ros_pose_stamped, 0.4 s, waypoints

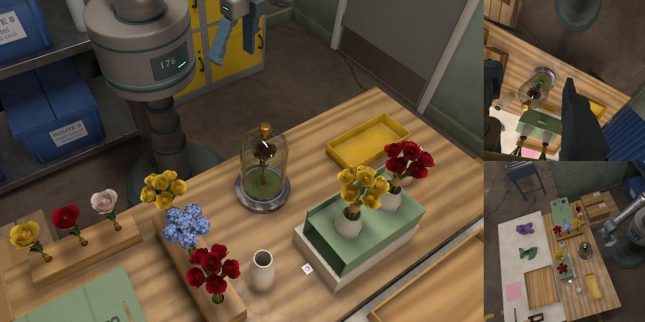R 532 -6 350, 0 0 -100, 0 100 0, 90. Base. Camera 1095 -542 883, -47 42 -78, 68 73 -1
pose: {position: {x: 0.5324, y: -0.0062, z: 0.3503}, orientation: {x: 0.000, y: 1.000, z: 0.000, w: 0.000}}
gripper: {position: 0.0900}
base: {forward: 0.0000, left: 0.0000, turn_left: 0.000}

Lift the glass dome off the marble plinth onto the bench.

pose: {position: {x: 0.5327, y: -0.0047, z: 0.3503}, orientation: {x: 0.000, y: 1.000, z: 0.000, w: 0.001}}
base: {forward: 0.0558, left: 0.0717, turn_left: -0.175}
